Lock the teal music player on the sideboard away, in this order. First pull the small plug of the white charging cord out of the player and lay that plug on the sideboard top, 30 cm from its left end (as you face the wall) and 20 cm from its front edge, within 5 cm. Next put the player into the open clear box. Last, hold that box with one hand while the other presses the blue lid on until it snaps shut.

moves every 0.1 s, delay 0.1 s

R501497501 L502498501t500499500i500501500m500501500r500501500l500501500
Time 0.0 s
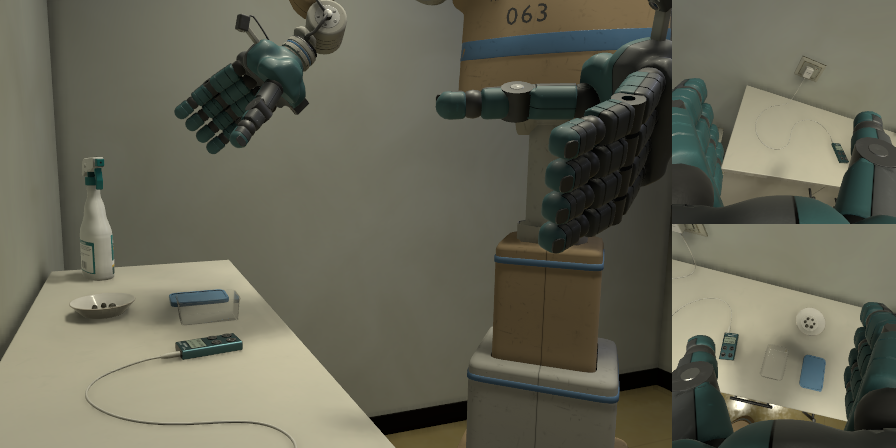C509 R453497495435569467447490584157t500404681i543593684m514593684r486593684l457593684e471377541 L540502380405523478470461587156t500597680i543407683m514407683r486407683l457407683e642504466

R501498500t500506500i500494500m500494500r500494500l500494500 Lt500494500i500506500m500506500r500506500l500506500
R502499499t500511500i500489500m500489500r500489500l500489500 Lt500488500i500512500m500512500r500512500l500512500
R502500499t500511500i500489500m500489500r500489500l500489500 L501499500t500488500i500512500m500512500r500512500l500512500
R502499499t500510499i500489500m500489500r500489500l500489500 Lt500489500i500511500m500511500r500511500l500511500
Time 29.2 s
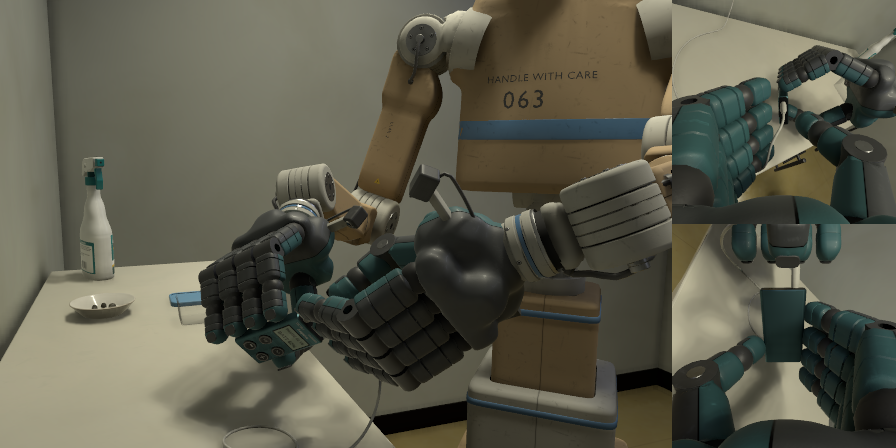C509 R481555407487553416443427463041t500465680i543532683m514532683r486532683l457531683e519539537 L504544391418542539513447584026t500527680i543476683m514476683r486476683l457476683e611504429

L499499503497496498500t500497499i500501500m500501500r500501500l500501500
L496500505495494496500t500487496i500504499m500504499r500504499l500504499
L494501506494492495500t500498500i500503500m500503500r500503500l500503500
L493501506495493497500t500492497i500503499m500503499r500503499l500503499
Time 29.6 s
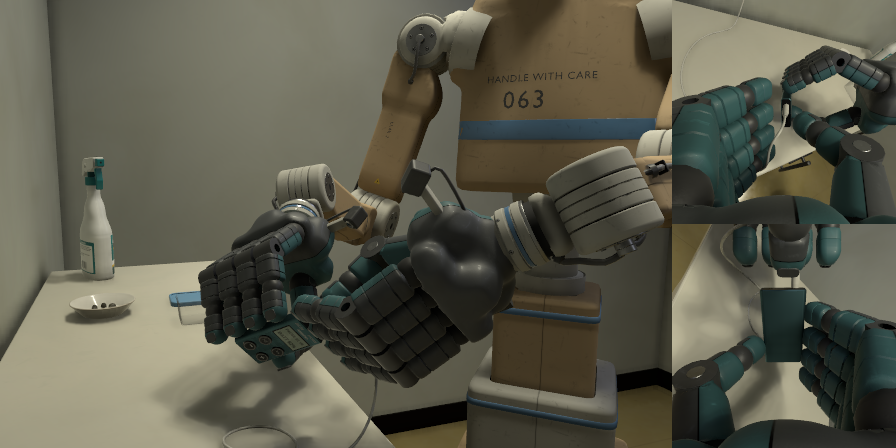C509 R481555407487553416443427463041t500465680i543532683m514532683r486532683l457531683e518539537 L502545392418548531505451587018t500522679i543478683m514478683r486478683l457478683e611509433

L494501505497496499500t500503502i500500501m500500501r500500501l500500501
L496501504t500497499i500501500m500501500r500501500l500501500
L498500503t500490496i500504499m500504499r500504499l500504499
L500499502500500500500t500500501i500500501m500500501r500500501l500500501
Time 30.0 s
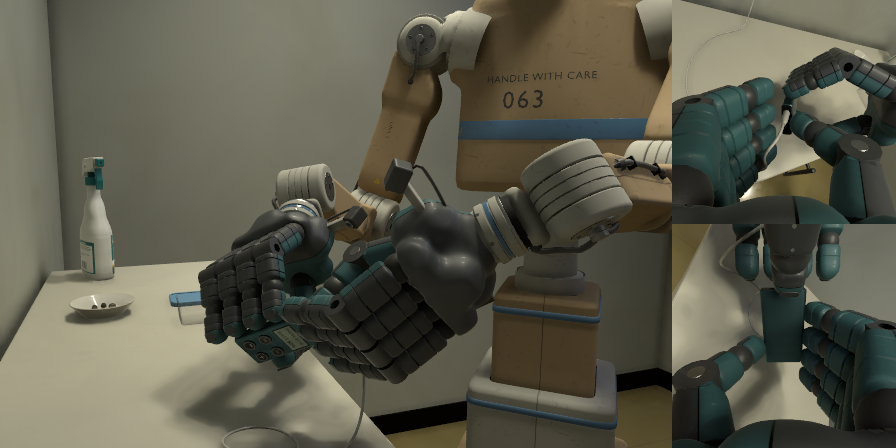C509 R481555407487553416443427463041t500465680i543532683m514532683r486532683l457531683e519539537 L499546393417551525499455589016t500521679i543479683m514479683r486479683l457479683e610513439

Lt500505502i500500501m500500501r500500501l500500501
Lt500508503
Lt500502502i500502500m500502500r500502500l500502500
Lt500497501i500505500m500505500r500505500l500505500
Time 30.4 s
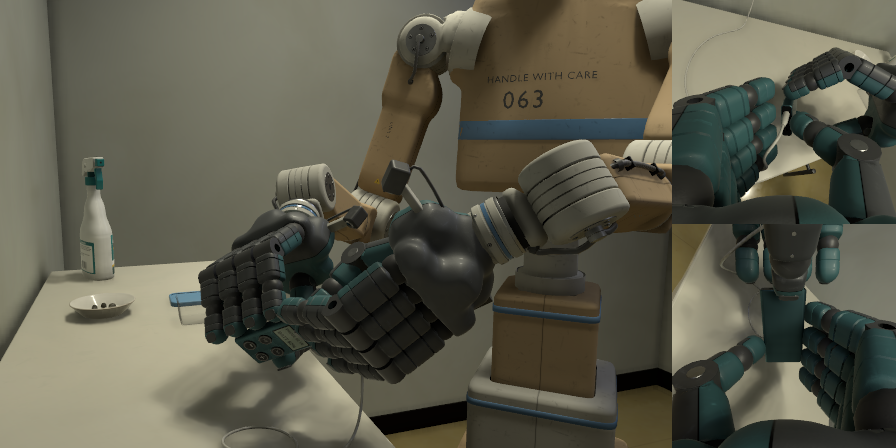C509 R481555407487553416443427463041t500465680i543532683m514532683r486532683l457531683e519539537 L499547393417551525499455589016t500522680i543480684m514480684r486480684l457480684e609513439

Li500505500m500505500r500505500l500505500
Lt500495500i500505500m500505500r500505500l500505500
Lt500495500i500505500m500505500r500505500l500505500
Lt500495500i500505500m500505500r500505500l500505500
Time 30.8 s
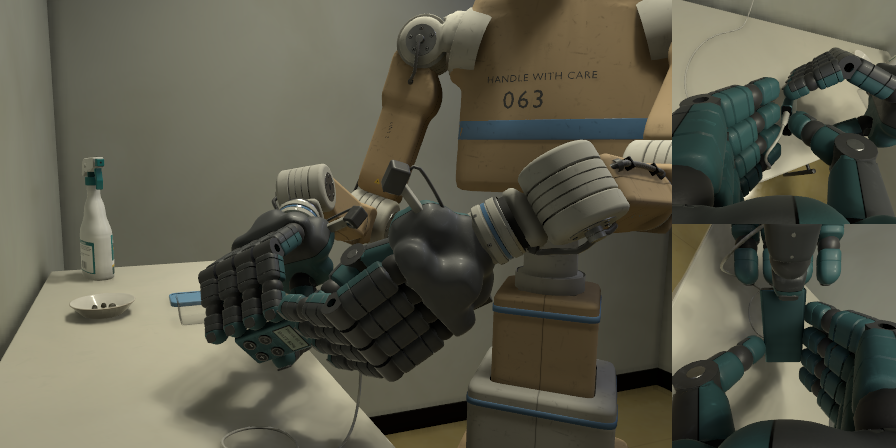C509 R481555407487553416443427463041t500465680i543532683m514532683r486532683l457531683e519539537 L499547393417551525499455589007t500518680i543485684m514485684r486485684l457485684e609513439

Lt500495500i500505500m500505500r500505500l500505500
Lt500501500i500505500m500505500r500505500l500505500
Lt500501500i500506500m500499500r500506500l500506500
Li500506500r500506500l500506500
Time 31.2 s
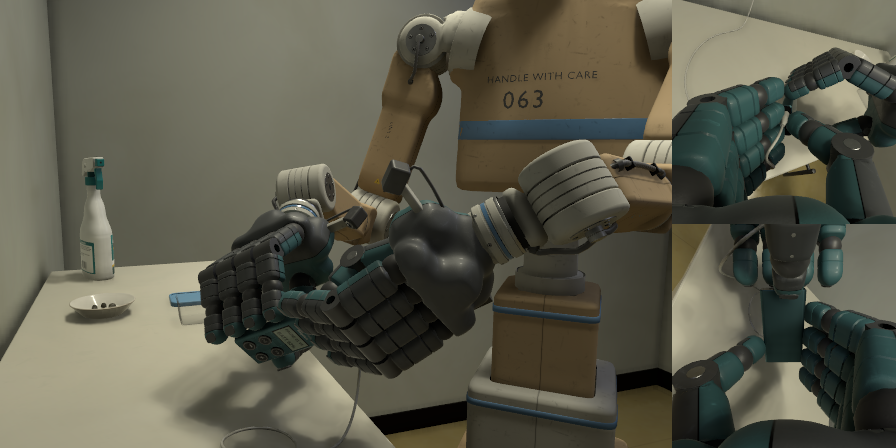C509 R481555407487553416443427463041t500465680i543532683m514532683r486532683l457531683e519539537 L499547393417551525499455589001t500517681i543490684m514490684r486490684l457490684e609513439

Lt500497499i500501499m500501499r500501499l500501499
Lt500483493i500506497m500506497r500506497l500506497
Lt500470485i500512494m500512494r500512494l500512494
Lt500462477i500517492m500517492r500517492l500517492
Lt500465478
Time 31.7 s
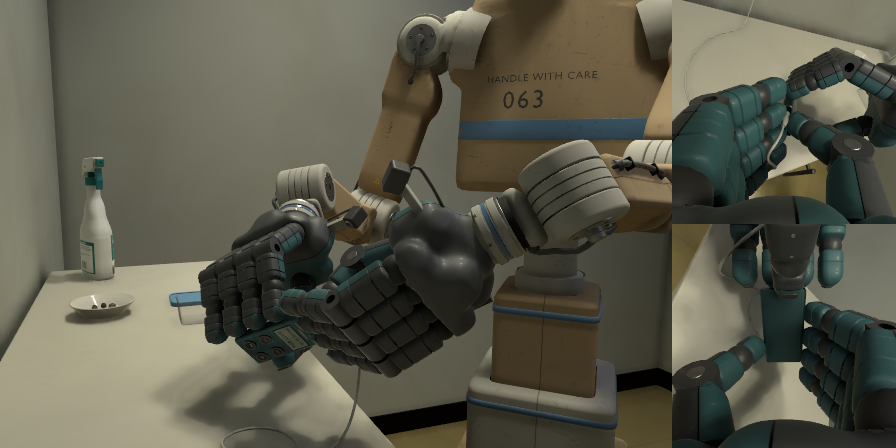C509 R481555407487553416443427463041t500465680i543531683m514531683r486531683l457531683e519539537 L499547393417551525499455589000t500515680i543492683m514492683r486492683l457492683e609513439

Lt500466479
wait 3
L502498501
hold
hold
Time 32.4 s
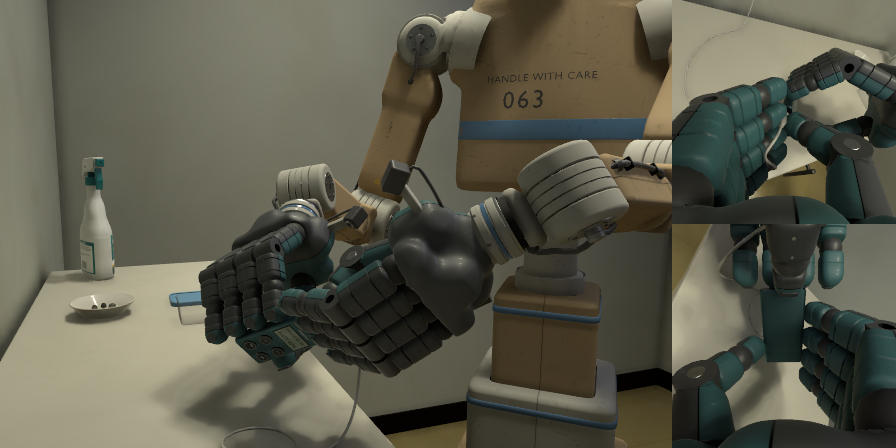C509 R481555407487553416443427463041t500465680i543531683m514531683r486531683l457531683e519539537 L499547393417551525499455589000t500513679i543492683m514492683r486493683l457493683e609513439

Rt500520494i500492498m500492498r500492498l500492498 Lt500468482i500515493m500515493r500515493l500515493
Rt500528490i500488497m500488497r500488497l500488497 Lt500470482i500514493m500514493r500514493l500514493
Rt500529490 L503498500t500471484i500514494m500514494r500514494l500514494
Rt500529490i500487497m500487497r500487497l500487497 L504497500i500513494r500513494l500513494
L506497499t500472485m500513494
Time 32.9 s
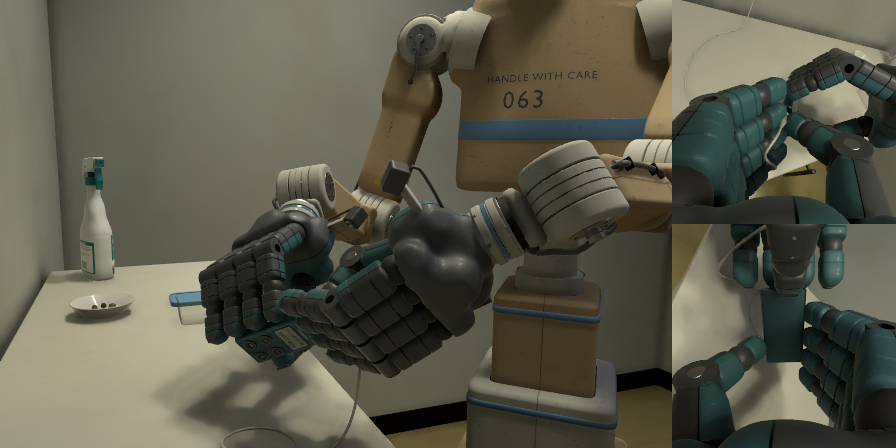C509 R481555407487553416443427463040t500466679i543531683m514531683r486531683l457531683e519539537 L499547393417551525499455589000t500513679i543492683m514492683r486492683l457492683e609512439

L507496498
L509495498t500473485
L510494497
L512494496
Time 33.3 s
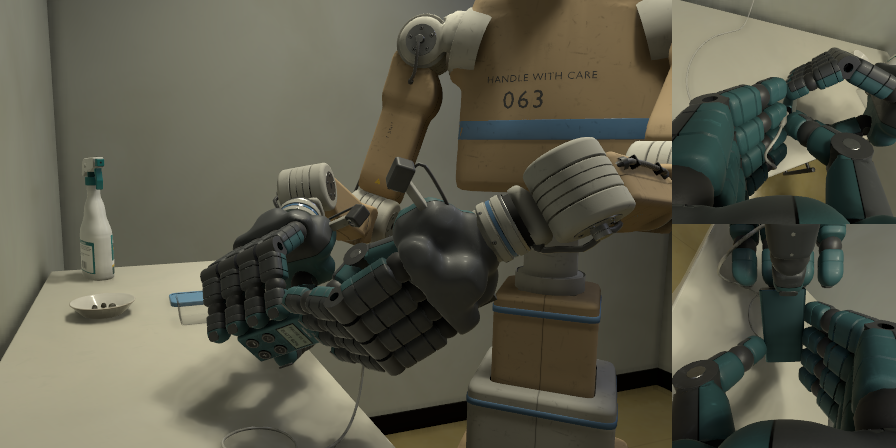C509 R482554406487553416443427463039t500466679i543531683m514531683r486531684l457531683e519539537 L500546393417551525499454589000t500513679i543492683m514492683r486492683l457492683e610513439

L513494495
L511494495
L506496499
hold
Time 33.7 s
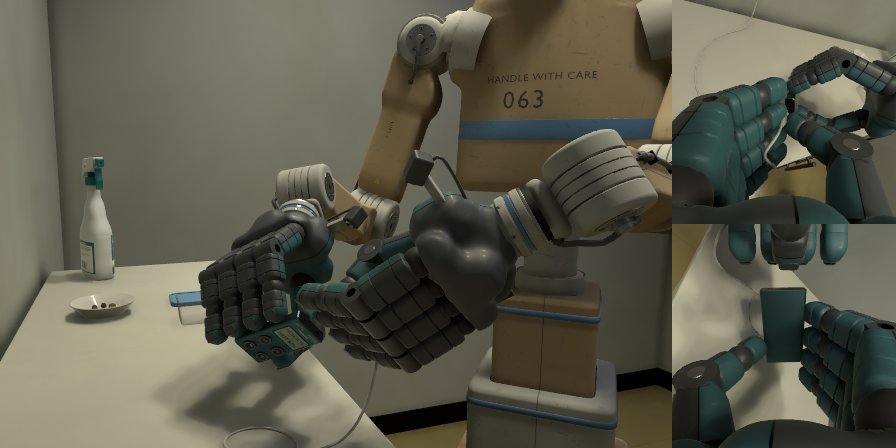C509 R481555407487553416443427463039t500466679i543531684m514531684r486531684l457531684e518539537 L503545391418551525499455589000t500513679i543492683m514492683r486492683l457492683e612514438

hold
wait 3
R502497500 L501497502
hold
L501498501
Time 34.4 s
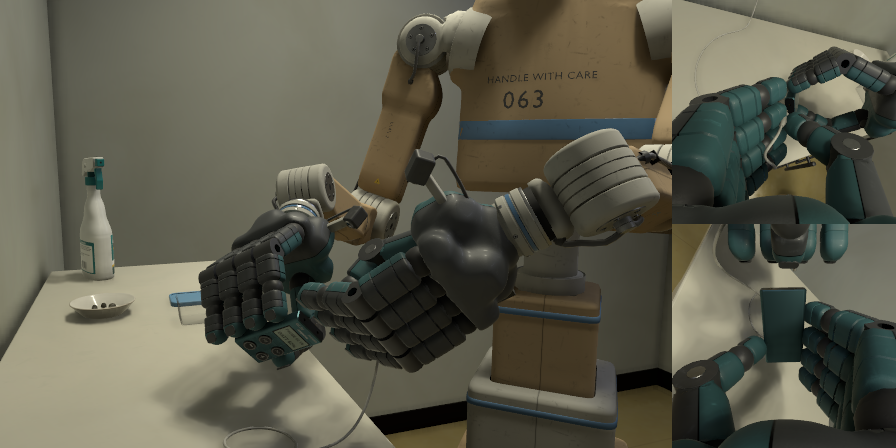C509 R481555407487553416443427463039t500466679i543531684m514531684r486531684l457531684e519539537 L503544391417551525499455589000t500513679i543492683m514492683r486492683l457492683e612514438

R502498501
hold
Rt500526491i500488497m500488497l500488497 Lt500475487i500512495m500512495r500512495l500512495
R499498502t500523493i500489497m500489497r500489497l500490497 L503497501t500478489i500510495m500510495r500510495l500510495
R496499503t500521493i500490497m500490497r500490497l500491497 L504497500t500480491i500509496m500510496r500509496l500509496
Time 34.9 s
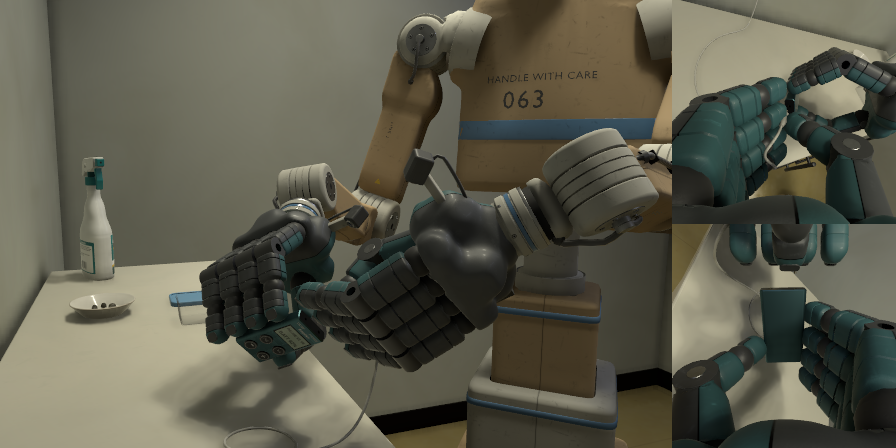C509 R481555407487553416443427463040t500466679i543531684m514531684r486531684l457531684e519539537 L503544391417551525499455589000t500513679i543492684m514492684r486492684l457492684e612514438

R493499505t500519495i500491498m500491498r500491498l500491498 L504498500497502500500t500482491m500509496
R491499506499500500500t500518495i500492498m500492498l500492498 L504499500495504500500t500483492i500508496r500508496l500508496
R490498507498502499500t500517496r500492498 L503500500492505501500t500483493m500508497r500508497l500508497
R492497507496503498500t500516496 L502503500489507501500t500484493i500508497
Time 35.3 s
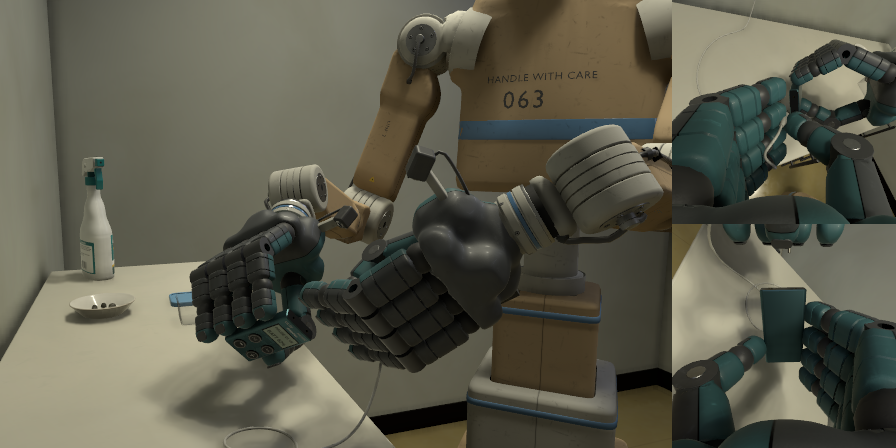C509 R477555409487552416443427463040t500466679i543531684m514531684r486531684l457531684e515538539 L504544390418552525502459591000t500514679i543492684m514492684r486492684l457492684e613514437

R497494506494504497500l500493498 L501504500487508501500
R501493504493505496500i500493498m500493498 L500504500487509501500
R503493503492505496500t500516496 L499504501487509501500t500485494
R503493503492506496500r500493498 L499505501487508501500i500507497r500507497l500507497
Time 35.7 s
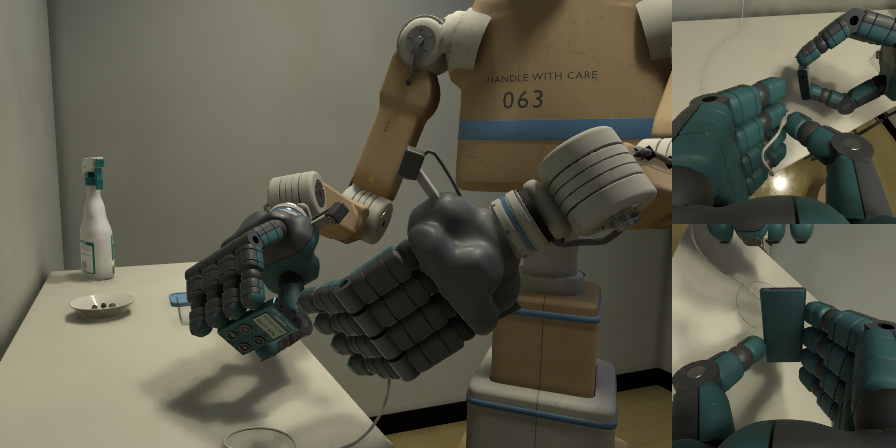C509 R476553411484546412437427474040t500465680i543531684m514531684r486531684l457531684e515538544 L504547389421556525515478596000t500514679i543492684m514492684r486492684l457492684e612512436

R503493504492506496500t500515496 L500506501487508501500
R504492504491506496500 L500505500486509502500
R504493504491505495500 L500504500486509501500
R503493503492505495500 L500504501487508501500
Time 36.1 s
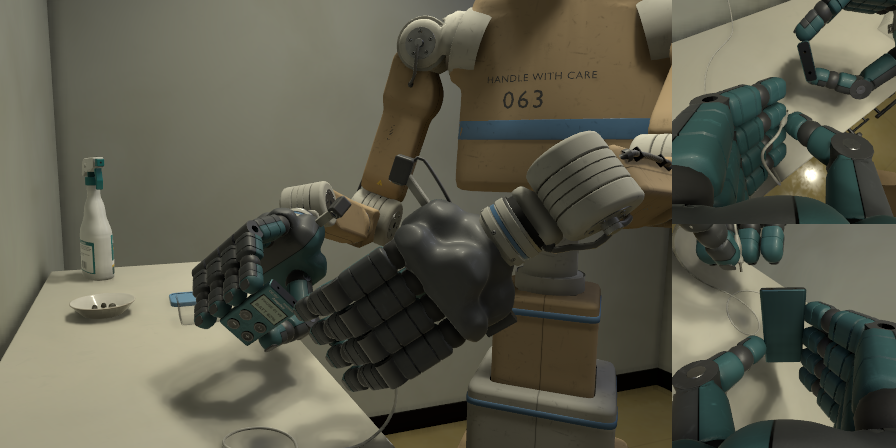C509 R477551412479536409430429489040t500465680i543531684m514531684r486531684l457531684e521540548 L503551389423559524528498596000t500514680i543492684m514492684r486492684l457492684e610511436

R503493503493505496500 L499505501487508501500
R503494503494505497500 L500506501486509501500
R503496502496503498500 L500504501486509501500
R502497501497502499500 L500504501487508501500
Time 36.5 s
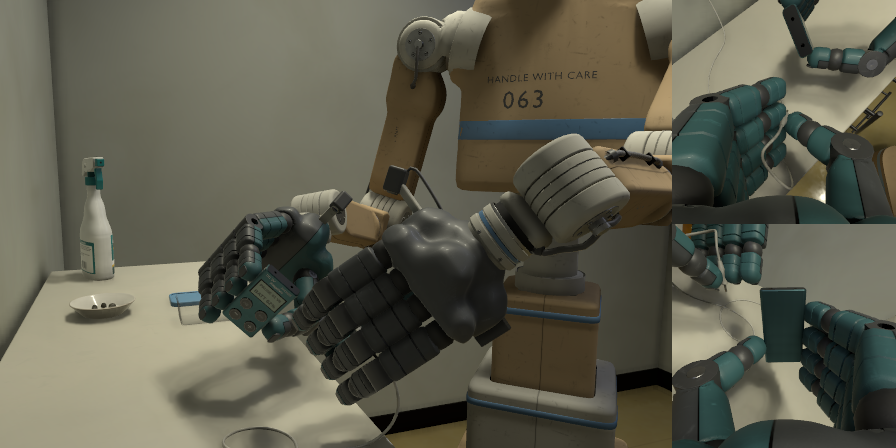C509 R477549413474528408426433501040t500465680i543531684m514531684r486531684l457531684e526541550 L502554389425563521540518590000t500514680i543492684m514492684r486492684l457492684e608510436

L499505501487508501500
R501498501 L499505501487509501500
L499505501487509501500
L500505501486508502500
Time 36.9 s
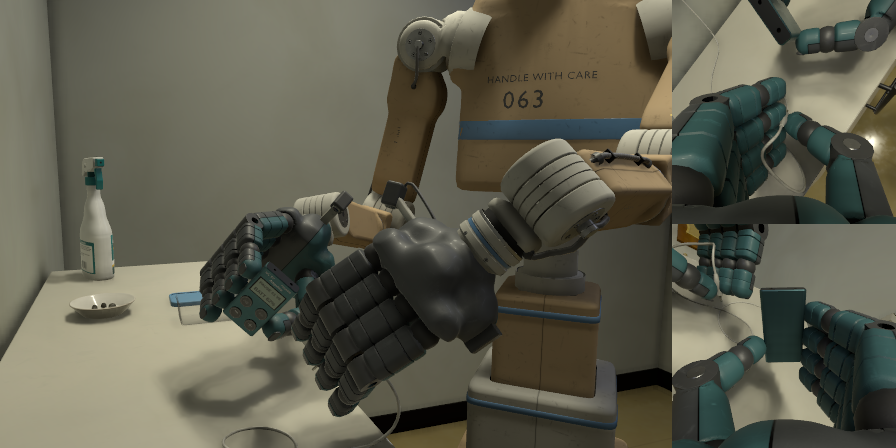C509 R477549413473526407425434503040t500465680i543531684m514531684r486531684l457531684e528541550 L501557389427566519551535578000t500514680i543492684m514492684r486492684l457492684e607509437

L500505501486508502500
L500505501487509501500
L500505501489508501500
L500506501491506501500
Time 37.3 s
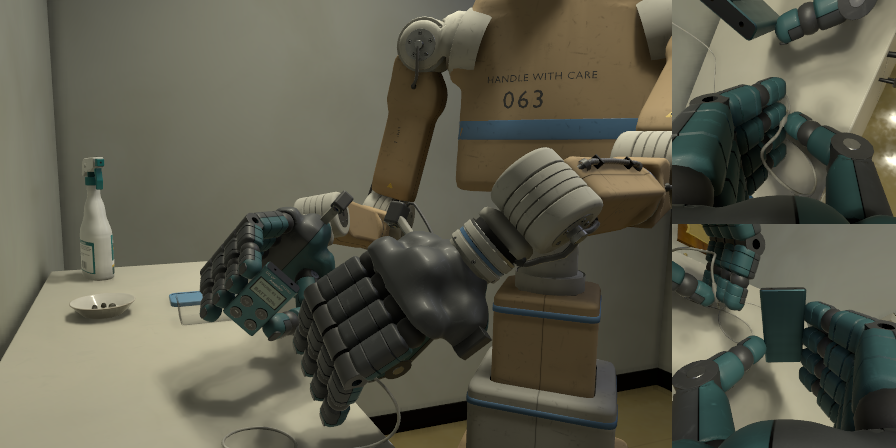C509 R477549413473526407425434503040t500465680i543531684m514531684r486531684l457531684e528541550 L500560388428568515560551562000t500514680i543492684m514492684r486492684l457492684e606510439

L501509501493504500500
L502509501496502500500
L502508501
L502508502
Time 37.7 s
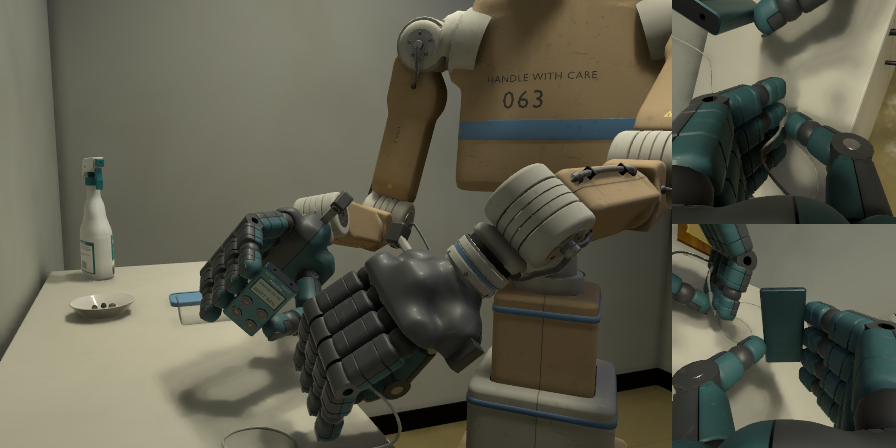C509 R477549413473526407425434503040t500465680i543531684m514531684r486531684l457531684e528541550 L500564388428568513563556554000t500514680i543492684m514492684r486492684l457492684e605510439

L502505501
L502502502
L502499501
hold
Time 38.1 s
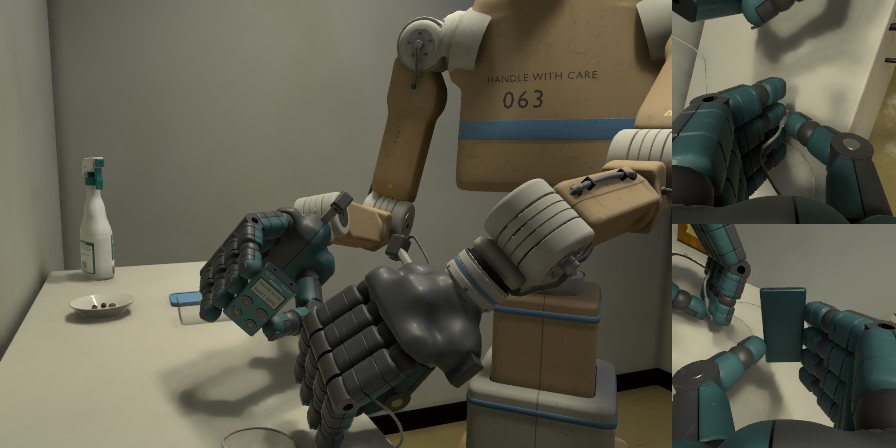C509 R477549413473526407425434503040t500465680i543531684m514531684r486531684l457531684e528541550 L500567388428568513563556555000t500514680i543492684m514492684r486492684l457492684e605509439

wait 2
Lt500492497i500504498m500504498r500504498l500504498
Lt500499500i500499500m500499500r500499500l500499500
Lt500501500
Lt500502500i500499500m500499500r500499500l500499500
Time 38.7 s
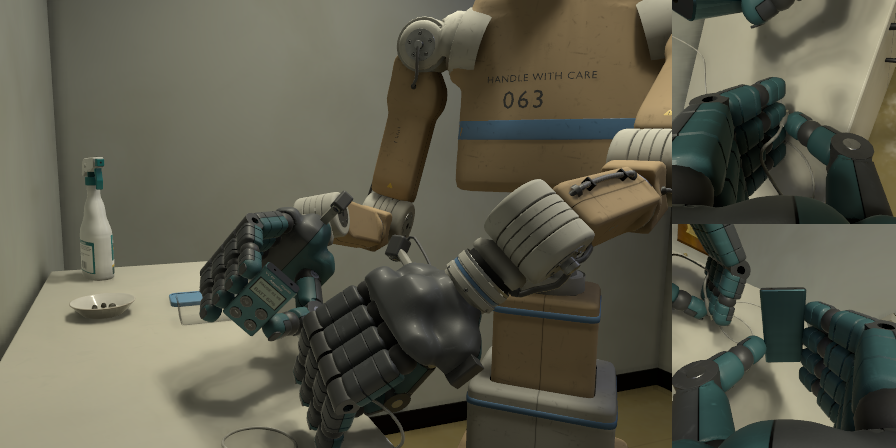C509 R477549413473526407425434503040t500465680i543531684m514531684r486531684l457531684e528541550 L500567388428568513563556555000t500514680i543491684m514491684r486491684l457491684e605509439

Lt500502500i500498500m500498500r500498500l500498500
Lt500502500i500498500m500497500r500498500l500498500
Lt500509499i500490499m500489499r500490499l500490499
Lt500516499i500487499m500486498r500487499l500487499
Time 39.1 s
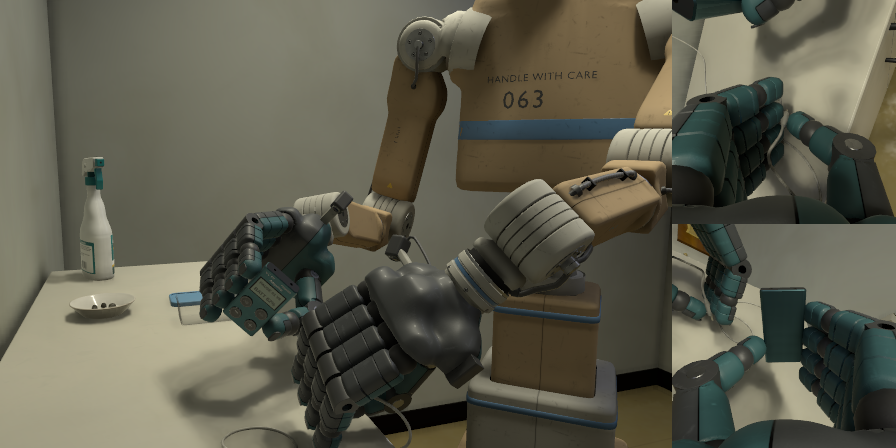C509 R477549413473526407425434503040t500465680i543531684m514531684r486531684l457531684e528541550 L500567388428568513563556555003t500517680i543488684m514488684r486488684l457488684e605509439

Lt500512500m500488499
Lt500506500m500494500
Lt500501500
hold
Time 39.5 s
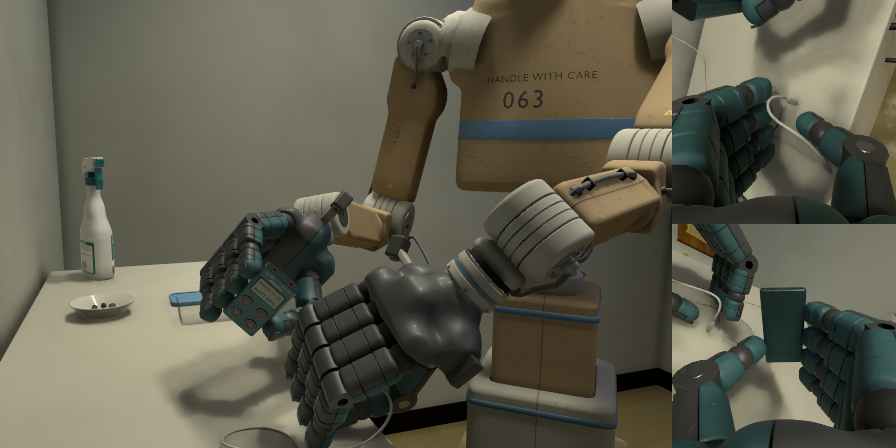C509 R477549413473526407425434503040t500465680i543531684m514531684r486531684l457531684e528541550 L500567388428568513563556555026t500528680i543476683m514476683r486476683l457476683e605509439

L503498503t500506500i500493500m500493500r500493500l500493500
L505497504
L507495506
L511493507
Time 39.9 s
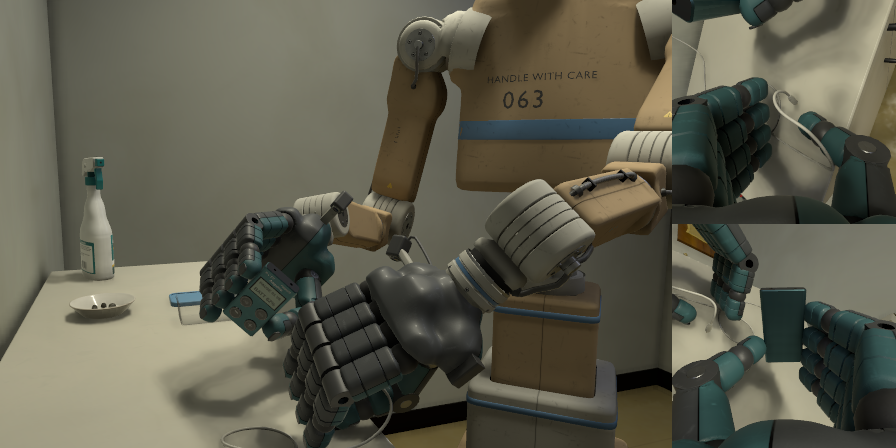C509 R477549413473526407425434503040t500465680i543531684m514531684r486531684l457531684e528541550 L500567389428568513563556555034t500531680i543471683m514471683r486471683l457471683e606510439

L513487506
L515481505
L514477503502500501500t500499500
L512477501504499501500t500494499i500503500m500503500r500503500l500503500
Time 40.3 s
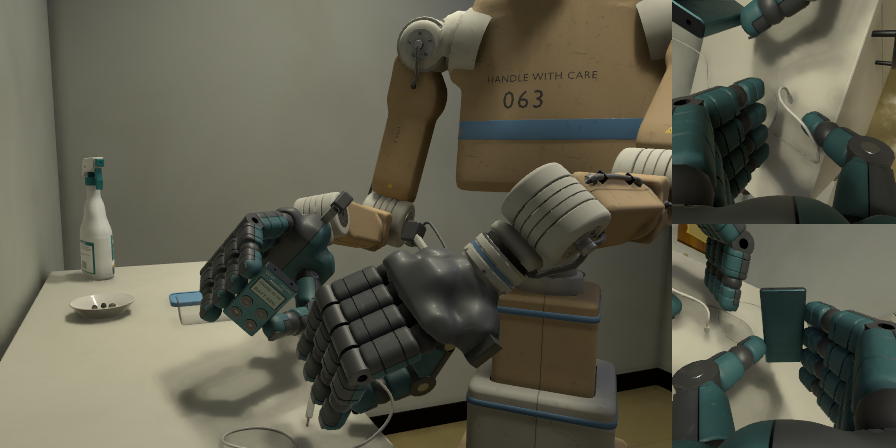C509 R477549413473526407425434503040t500465680i543531684m514531684r486531684l457531684e528541550 L505563391428568512562556555039t500534680i543469683m514469683r486469683l457469683e609516444

L508478499508497501500t500499500i500501500m500501500r500501500l500501500
L503482499512494502500t500494498i500503499m500503499r500503499l500503499
L500486499514493502500t500500501i500501500m500501500r500501500l500501500
L499488499515493502500t500496500i500502500m500502500r500502500l500502500
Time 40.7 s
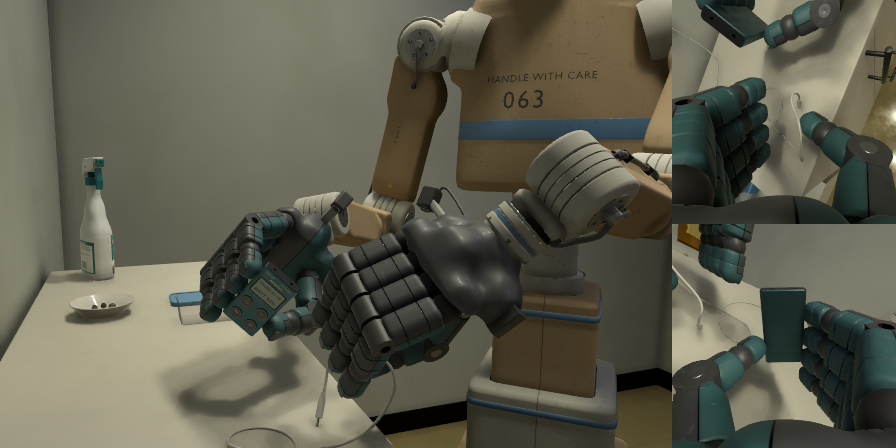C509 R477549413473526407425434503040t500465680i543531684m514531684r486531684l457531684e528541550 L508554391426565516558550564035t500532680i543471683m514471683r486471683l457471683e612517443

L498488499516492502500t500491498i500504499m500504499r500504499l500504499
L497489499516492502500t500501500i500500501m500500501r500500501l500500501
R502498500 L498489500516492503500t500503501
R502498498 L498488500516492503500i500498501m500498501r500498501l500498501
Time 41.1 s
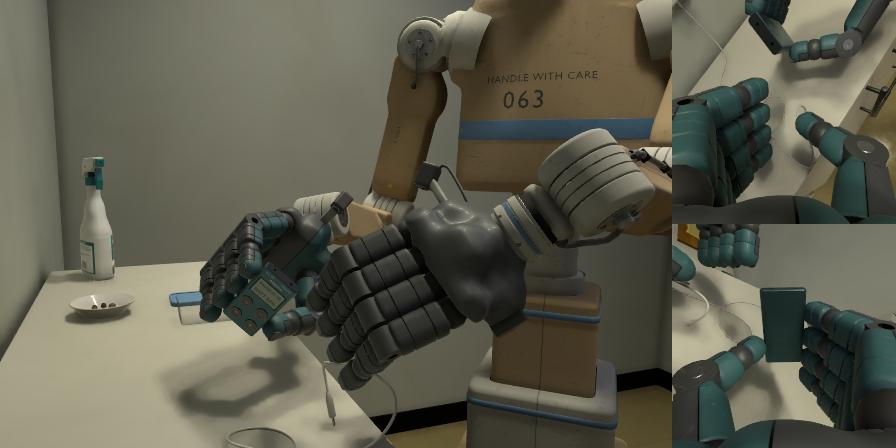C509 R477549413473526407425434503040t500465680i543531684m514531684r486531684l457531684e528541550 L507550390423560521550536579028t500527679i543473683m514473683r486473683l457473683e612515439

R503498496 L498489500516492502500
R505499493 L498489500516492502500
R506501490 L498490500516492503500
R506501488 L498489500516492503500
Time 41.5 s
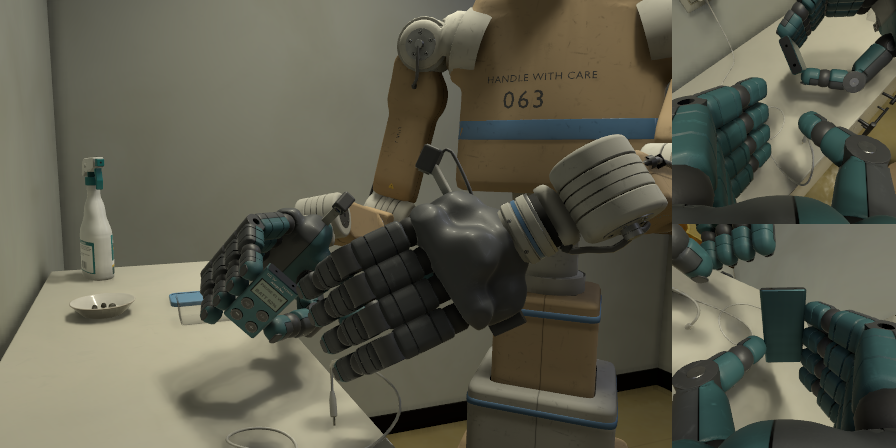C509 R478549411473526407425434503040t500465680i543531684m514531684r486531684l457531684e529542548 L505546389417550525537514592033t500531680i543472684m514472684r486472684l457472684e613514437

R506500487 L499489500515492502500
R506500487 L498489500515492502500
R506500488 L498490501515493502500
R506500490 L499490501514493502500
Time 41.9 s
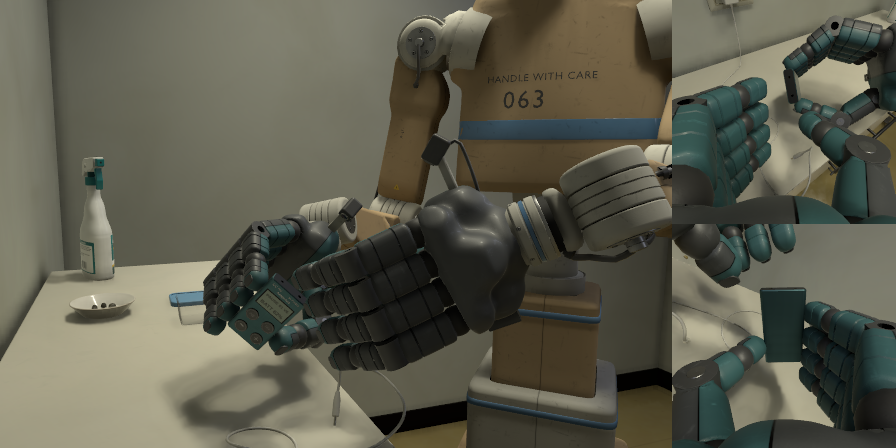C509 R480550405473526407425434503040t500465680i543531684m514531684r486531684l457531684e531543542 L503542389413541526525493597034t500531680i543472684m514472684r486472684l457472684e614514436

R505500493 L499492501511494502500
R503499495 L500494501507496502500
R502499498 L500495501
L501496501501500500500
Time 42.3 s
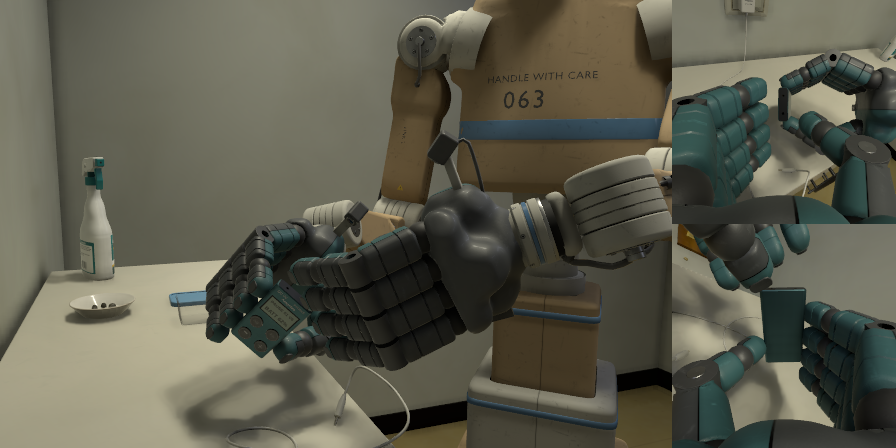C509 R481551402473526407425433503040t500465680i543531684m514531684r486531684l457531684e533543538 L502539389409535524517477596034t500531680i543472684m514472684r486472684l457472684e615515437

hold
hold
R502498500
hold
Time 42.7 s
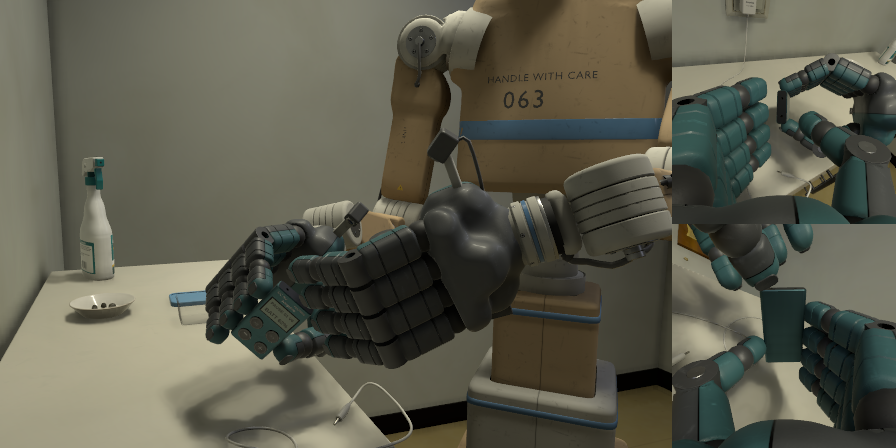C509 R481551401473526407425434503040t500465680i543531684m514531684r486531684l457531684e533543538 L502538389409535525517476596034t500531680i543472684m514472684r486472684l457472684e615515437

hold
hold
hold
L500499502
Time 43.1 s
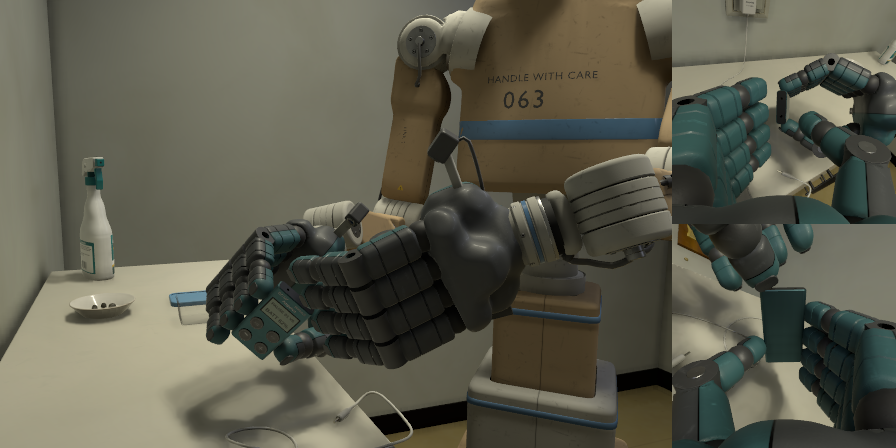C509 R482551401473526407425434503040t500465680i543531684m514531684r486531684l457531684e533543538 L502538389409535525517476596034t500531680i543472684m514472684r486472684l457472684e615515437

L498500502
L494501503
L492503504
L490503505500499500500
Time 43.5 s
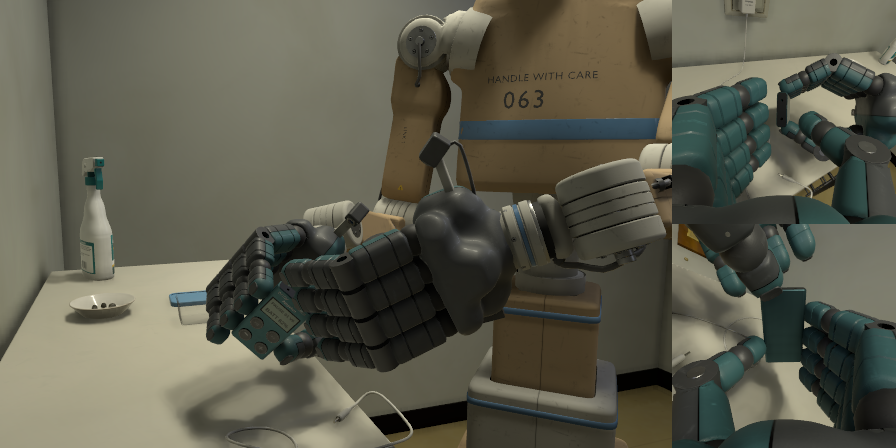C509 R482551401473526407425434503040t500465680i543531684m514531684r486531684l457531684e533543538 L499540389409534525517476596034t500531680i543471684m514471684r486471684l457471684e613514437

L489503504
L489503504
L492503504
L495501503
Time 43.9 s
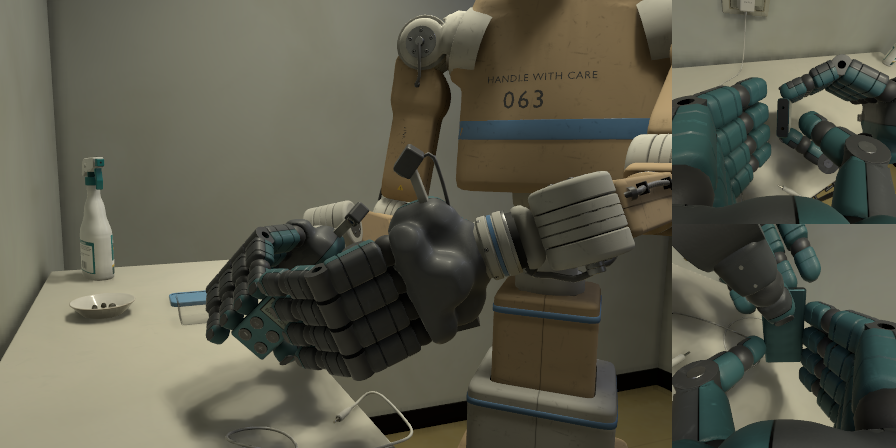C509 R481551401473526407425434503040t500465680i543531684m514531684r486531684l457531684e533543538 L494542390409534524516476596034t500531680i543471684m514471684r486471684l457471684e610511436

L497500503
hold
hold
L502497501t500497500i500504500m500504500r500504500l500504500
Lt500495500i500506500m500506500r500506500l500506500
